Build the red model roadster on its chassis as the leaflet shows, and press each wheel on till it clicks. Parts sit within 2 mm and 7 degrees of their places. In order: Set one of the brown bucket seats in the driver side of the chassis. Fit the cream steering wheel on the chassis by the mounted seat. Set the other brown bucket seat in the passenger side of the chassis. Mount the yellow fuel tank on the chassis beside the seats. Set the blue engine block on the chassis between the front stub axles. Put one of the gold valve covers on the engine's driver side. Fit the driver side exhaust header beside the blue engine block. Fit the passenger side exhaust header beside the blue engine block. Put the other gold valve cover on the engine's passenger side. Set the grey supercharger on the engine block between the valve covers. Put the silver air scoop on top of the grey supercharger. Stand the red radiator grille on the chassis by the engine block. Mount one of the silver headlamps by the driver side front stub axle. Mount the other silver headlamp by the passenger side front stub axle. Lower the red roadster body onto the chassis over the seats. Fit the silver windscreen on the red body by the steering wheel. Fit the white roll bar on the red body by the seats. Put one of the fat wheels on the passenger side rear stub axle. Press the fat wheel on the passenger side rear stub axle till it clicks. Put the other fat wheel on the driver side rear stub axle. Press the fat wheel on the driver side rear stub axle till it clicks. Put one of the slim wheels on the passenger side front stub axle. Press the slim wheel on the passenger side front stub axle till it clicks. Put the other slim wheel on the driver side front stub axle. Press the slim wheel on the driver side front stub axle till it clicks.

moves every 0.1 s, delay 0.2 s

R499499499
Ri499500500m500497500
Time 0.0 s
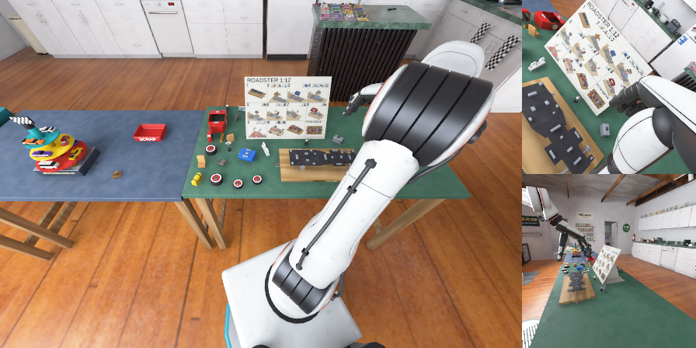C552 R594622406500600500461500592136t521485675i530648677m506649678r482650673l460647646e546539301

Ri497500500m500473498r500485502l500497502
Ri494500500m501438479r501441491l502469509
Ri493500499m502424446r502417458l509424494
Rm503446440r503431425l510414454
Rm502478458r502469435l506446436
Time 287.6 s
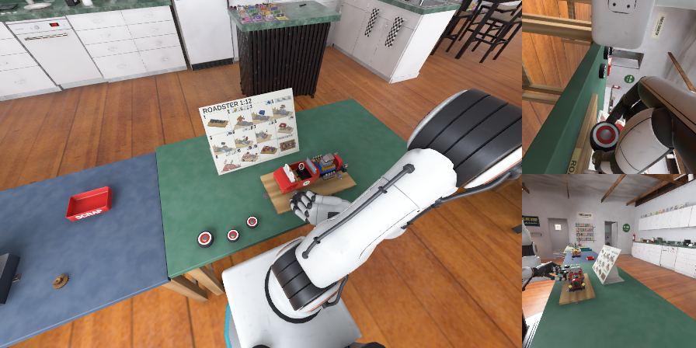C552 R538672351460547579408483464032t520530677i521602678m509564589r485561580l469560573e565546298

hold
R499500501
R497501502
R496501504
R497500505
R498499505
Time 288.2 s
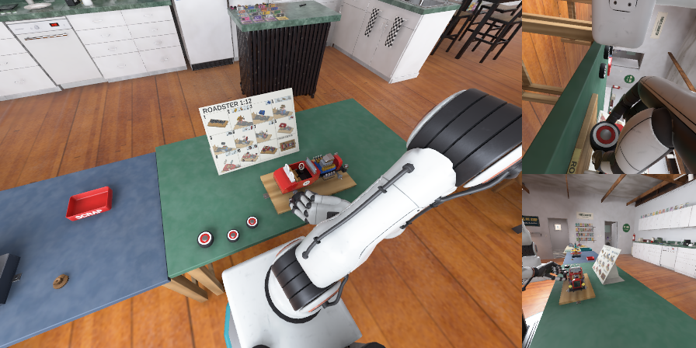C552 R537672352460547579408483464032t521530677i521602678m509564589r485561580l469560573e565546299

R498499504
R497500504501500501500
R497500505
R497499505
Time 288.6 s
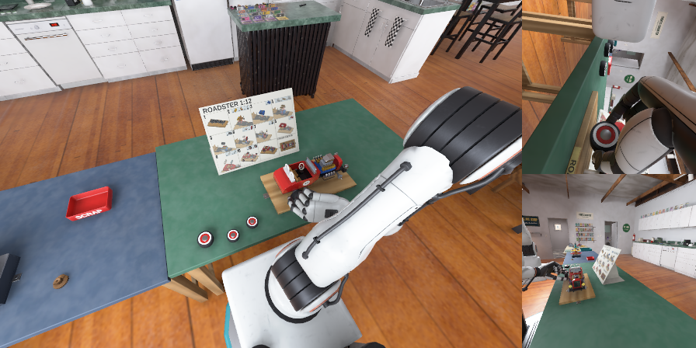C552 R536672354460546579408483463032t521530677i521602678m509564589r485561580l469560573e564546300

R497499505
R499500500
R500500499
hold
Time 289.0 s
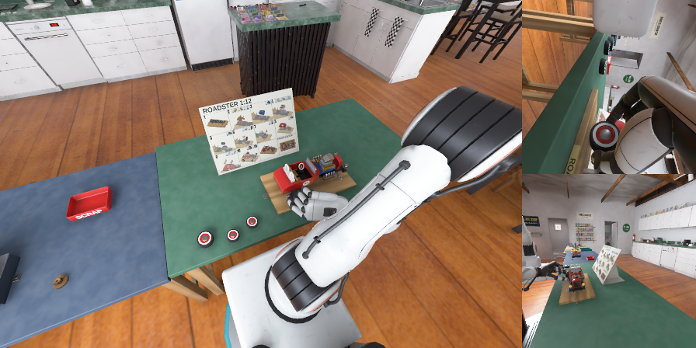C552 R536672355460546579408483463032t522529677i521602678m509564589r485561580l469560573e564546301

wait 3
Rt501516497i502485497
Rt500506499i500495499
Rt500499500i500501500
Rt500499500i500501500
Rt500498500i500501500
Rt500498500i500502500
Rt500494500i500505500m500499502r500499502l500499502
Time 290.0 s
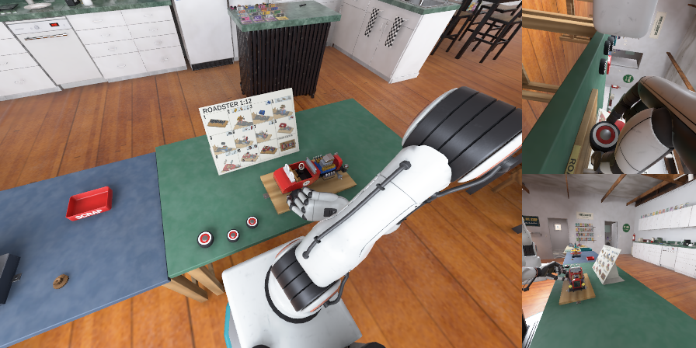C552 R536672355460546579409483463036t522527677i521604678m509564589r485561580l469560573e564547301

Ri500506500m500499508r500500505l500500504
Rt500497500m500497511r500498505l500498505
Rm500498510r501496506l501497508
R500500499m500500507r500497506l502497505
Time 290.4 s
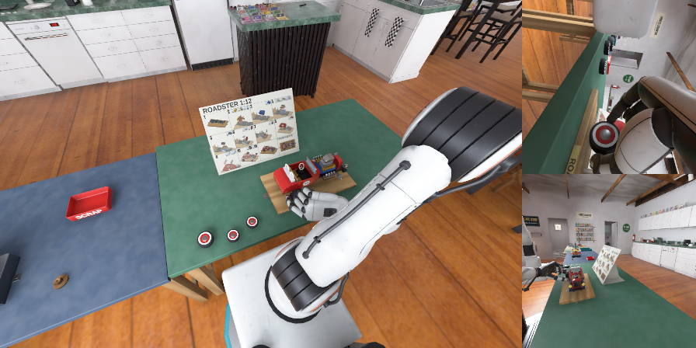C552 R536672355460546579409483463043t521522677i521610678m509563595r486560583l468559576e564547301

R502499494m500501505r500498505l502498504
R504499488500500499500t500505500i501497500r500500506l501499503
R506499485t500510500i501492500l500500503
R505499486t500513500i500488500
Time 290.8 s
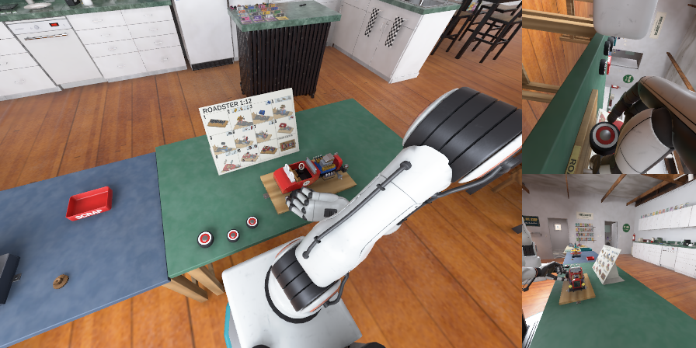C552 R537672352460546579408483463042t522523677i521610678m509562605r486556591l470555583e565546299

R503499492499499500500t500512500i500489500
Rt500511500i500489500
Rt500500499i500499500
Rt500504499i500495499m500500499r500501498l501500499
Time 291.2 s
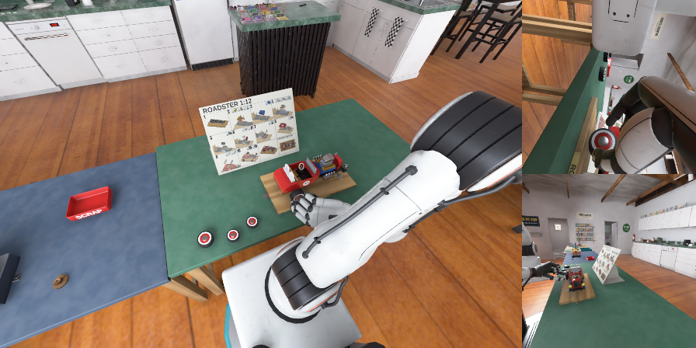C552 R538672348460546579409483463022t522536677i522598678m509562605r486557594l469556585e565546297

Rt500501500i500498500m500500501r500501500l501500500
Rt500507500i500493500
Rt500502500i500498500m499500500
Rt500510497i501489497m500500496r500500497l500500497
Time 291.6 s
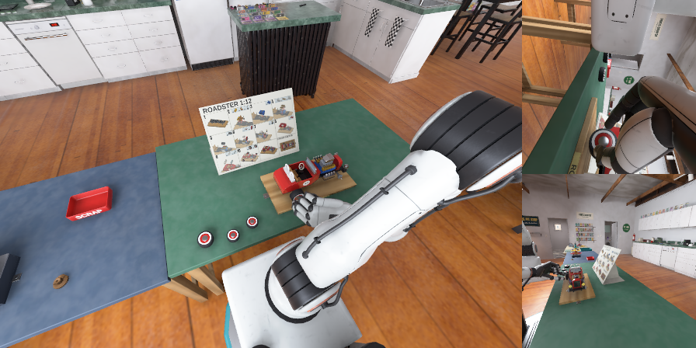C552 R538672349459546579409483463016t522540676i522593678m509562605r486557593l470556584e565546297

Rt500502500i500497500m499500500r500499500l500499500
Rm500500501l500500501
Rt499498502i499501502
Rt500503499i500496499m500501500r500501500l500501500
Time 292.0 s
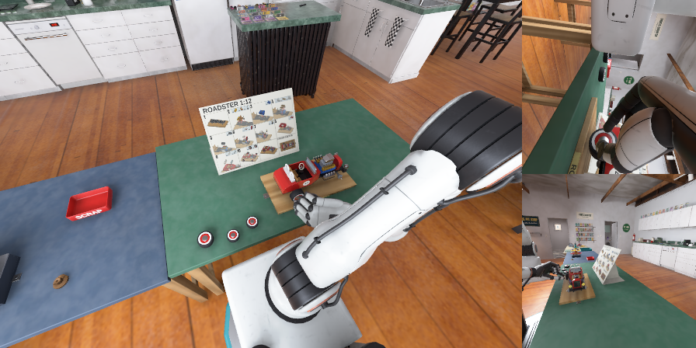C552 R538672349459546579409483463006t522547675i522586677m509562604r486557593l470555584e565546297

Rt501512497i502487496m500500496r500501496l501500496
Rt500500501i500501500m500500501r499500500l501500500
R498500503l500500501
R497500506t499494502
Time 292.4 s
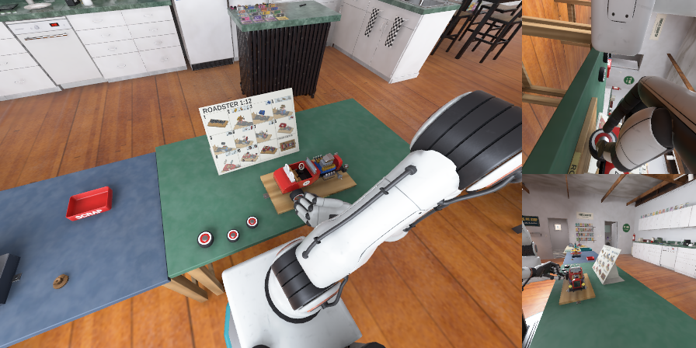C552 R538672349459546579409483463000t522552675i523580676m509562603r486557591l470556583e565546297

R496500508r500500501
R496500510
R495500512t498498500
R494501514
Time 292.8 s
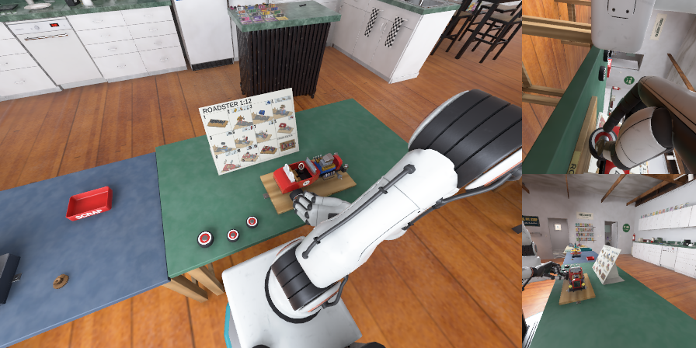C552 R538672350460547579409484463005t523548676i522586678m509562606r486557594l469556585e564546298

R494501514t497498500
Rt497500500
Rt498508498i500494498m500500497r500501498l501500498
Rt498515496i501487496m500499495r500500496l501501496
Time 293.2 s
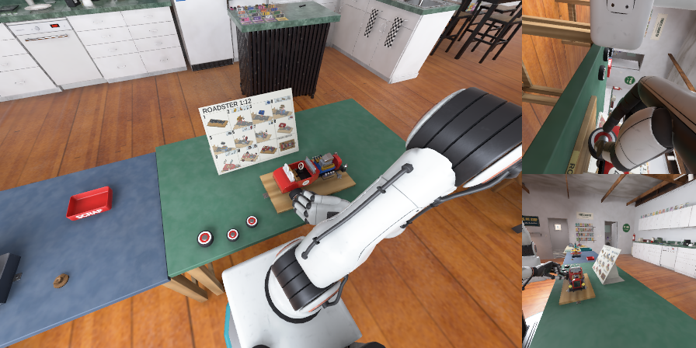C552 R537672351460547579409484463006t524546676i523585677m509562606r486557594l469556585e563545299

R495502513t499518495i502484495m500500497r500500497l501500497
R496502507t497506498i500499499m500500499l501500499
R495502500t495484502i498524504m500500502r500500502l500499502
R497502495501499501500t495468503i497537505m500500503r500500503
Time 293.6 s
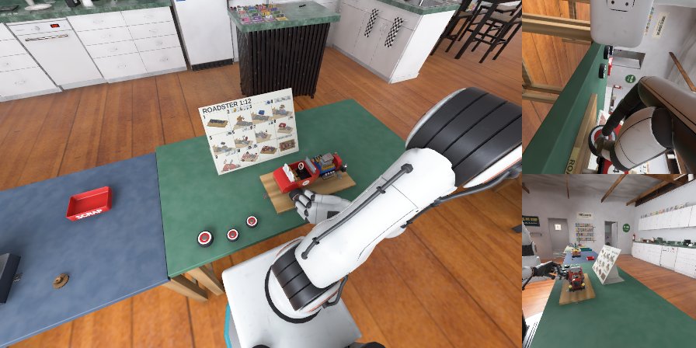C552 R538672352461547579408484464000t527554674i524573673m509562602r486557590l470556581e563545299

R500501493t496466503i498535503r500500503l500500503
R501500495t497472500i499527500
R500500498500499501500t499492500i499507500
R500500500t500501500i500498500
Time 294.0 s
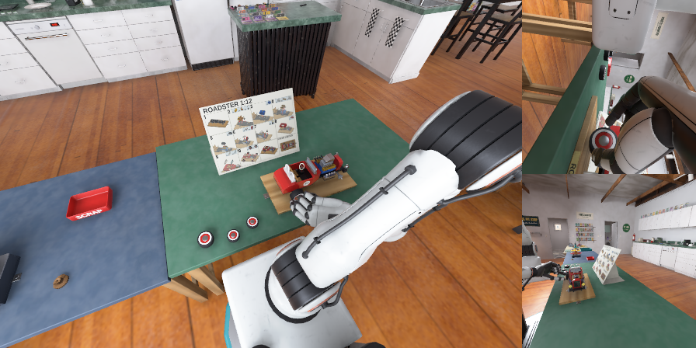C552 R538672349460546579408484463043t522523677i522612678m509562605r486557593l470555584e565546297

hold
hold
hold
R501492491498497500500
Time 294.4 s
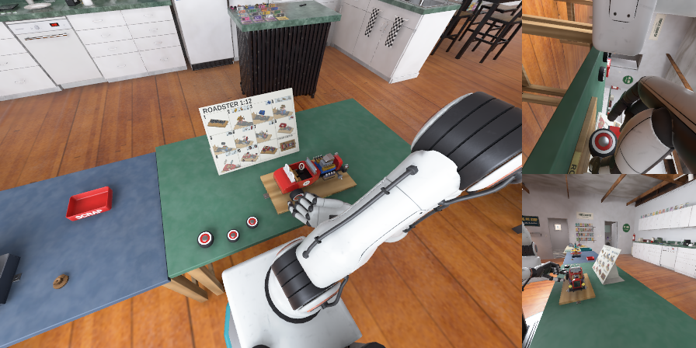C552 R538672349459545579409483463046t521520677i521613678m509562605r486557594l470556585e566546297

R502482482495491501500
R499472478491482501500
R492467481489474500500
R483467489489468498500
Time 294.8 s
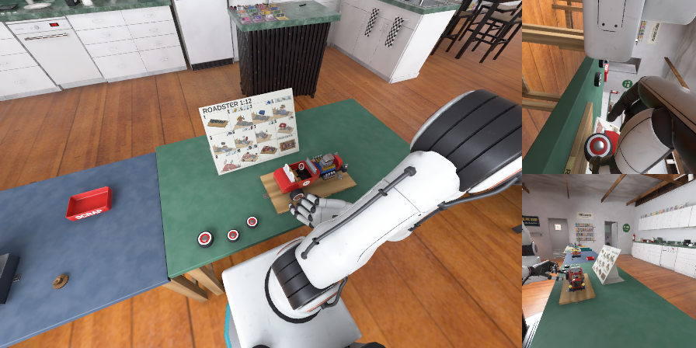C552 R538665342449551569415479452046t521520677i521613678m509562605r486557594l470556585e560542295

R475470496490465497500
R470475500492464497500
R469479501494465496500
R468483500496467496500
